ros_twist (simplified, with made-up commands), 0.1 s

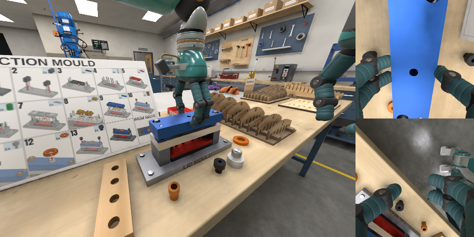R 381 -201 1020, 1 1 -100, -100 -1 -1, 33, tips 0 -26 146, 12 25 147, -12 25 147. L 496 20 972, 2 0 -100, 78 62 1, 50, tips 0 32 145, 12 -34 146, -12 -34 146. Base. Head 7 22. Camera 201 11 1079, 92 11 -37, 12 -99 0

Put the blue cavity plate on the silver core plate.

right_twist: {linear: {x: 0.000, y: 0.000, z: 0.000}, angular: {x: 0.00, y: 0.00, z: 0.00}}
right_gripper: {position: 0.034}
right_thumb: {thumb_x: 0.000, thumb_y: 0.000, thumb_z: 0.000}
right_index: {index_x: 0.000, index_y: 0.000, index_z: 0.000}
right_middle: {middle_x: 0.000, middle_y: 0.000, middle_z: 0.000}
left_twist: {linear: {x: -0.001, y: 0.000, z: -0.025}, angular: {x: 0.00, y: 0.00, z: 0.00}}
left_gripper: {position: 0.035}
left_thumb: {thumb_x: 0.000, thumb_y: 0.000, thumb_z: 0.000}
left_index: {index_x: 0.000, index_y: 0.000, index_z: 0.000}
left_middle: {middle_x: 0.000, middle_y: 0.000, middle_z: 0.000}
cmd_vel: {linear: {x: 0.000, y: 0.000}, angular: {z: 0.00}}
head: {pan: 0.00, tilt: 0.00}
